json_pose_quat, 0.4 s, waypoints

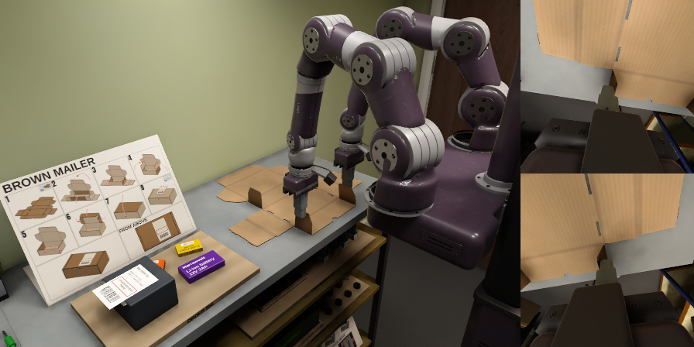R 380 -111 65, 0 -1 -100, 0 -100 1, 0. L 376 119 65, -1 1 -100, 1 -100 -1, 0. Base. Camera -253 846 682, 66 -60 -46, -69 -73 -3
{"right": {"position": [0.380, -0.111, 0.065], "rotation": [0.004, 1.000, 0.002, 0.001], "gripper": 0.000}, "left": {"position": [0.376, 0.119, 0.065], "rotation": [0.003, -1.000, -0.005, 0.003], "gripper": 0.000}, "base": [0.000, 0.000, 0.000]}

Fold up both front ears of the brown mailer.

{"right": {"position": [0.381, -0.074, 0.043], "rotation": [0.001, 1.000, 0.001, 0.001]}, "left": {"position": [0.376, 0.083, 0.043], "rotation": [0.001, -1.000, -0.005, 0.004]}}
